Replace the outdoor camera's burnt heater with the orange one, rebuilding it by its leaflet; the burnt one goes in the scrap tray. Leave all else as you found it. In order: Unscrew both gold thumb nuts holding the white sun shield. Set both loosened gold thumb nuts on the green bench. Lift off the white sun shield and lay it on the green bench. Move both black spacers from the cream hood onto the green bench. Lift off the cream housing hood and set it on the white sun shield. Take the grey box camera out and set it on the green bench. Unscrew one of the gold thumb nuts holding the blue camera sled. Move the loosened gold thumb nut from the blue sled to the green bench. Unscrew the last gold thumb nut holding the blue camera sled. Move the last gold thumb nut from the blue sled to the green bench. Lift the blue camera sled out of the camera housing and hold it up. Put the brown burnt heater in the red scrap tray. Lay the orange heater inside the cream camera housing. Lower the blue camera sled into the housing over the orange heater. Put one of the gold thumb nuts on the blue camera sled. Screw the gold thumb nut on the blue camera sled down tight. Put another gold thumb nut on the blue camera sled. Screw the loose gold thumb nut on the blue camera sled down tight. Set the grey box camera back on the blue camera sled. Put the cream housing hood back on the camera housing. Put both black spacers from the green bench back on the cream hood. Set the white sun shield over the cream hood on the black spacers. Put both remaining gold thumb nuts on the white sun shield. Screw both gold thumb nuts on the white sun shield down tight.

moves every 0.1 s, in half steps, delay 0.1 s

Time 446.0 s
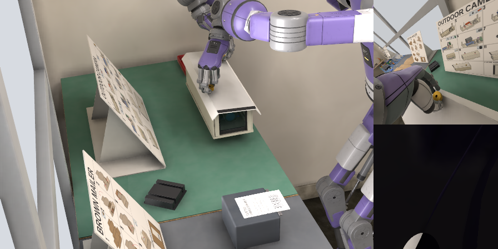C532 R512709684501600499579499439022t515528624i524566625m507564626r490540566e544670742 L501709632500600500541500591023t515472625i524435625m507434625r490460566e552651593

R500500500502494500500i500496500m500499499 L500500500500496500500i500505500m500504500e501484506
Ri500496500 L500500500500496500500i500505500m500504500
R500500500500522500500i500495500 L500500500500522500500t500496499i499501499m500500499
R500500500500568500500t500504499i499499499m500496499 L500500502500566500500t501491498i499502499m500502499r500500498
R500500502502602500500t501509499i499497499m500494499r500500498 L502500500500602500500t501488497i499504498m499503498r500500497
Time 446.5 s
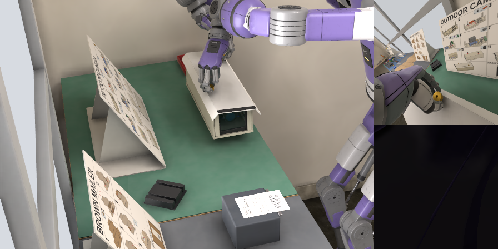C532 R513709683501600500568500427021t515527624i524561626m507563625r490540566e547670746 L501709632500600500556500583020t516472624i524438625m507437625r490460565e553648589

R500500502500616502500t501512497i499496498m499492498r500500497e574480581 L502500499500614500500i499506498
R500500500500616502500t501512497i499494498m499491497 L500500498500616500500t499489497i499507498m500505498r500500497
R500500502500620500500t501512497i499493498r500500497 L500500498500620500500t499488497m500506498r500500497
R500500502498612500500t501512497m500491496r500500497 L500500498502612500500t499487497i499508498
R500500502498606501500 L500500498502604499500r500500497e536506434
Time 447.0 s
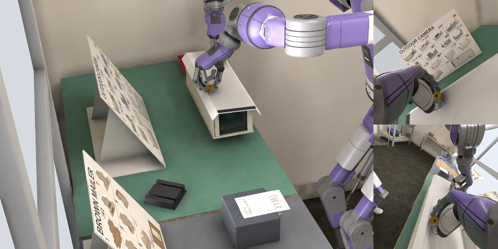C532 R513709684501600501483501402017t515530624i524561625m506563626r490540562e564665763 L501709632500600499600500505018t516471624i524438625m506437625r490460561e561647565

R500500500500600502500r500500497 L500500498500600498500
R500500500500590500500 L500500498500590500500
R502500500500586500500i498494498r500501497 L499500498502586500500t499488496r500499498
R502500500500582502500 L499500498502580500500
R500500500500584502500e466512478 L497500497502582500500
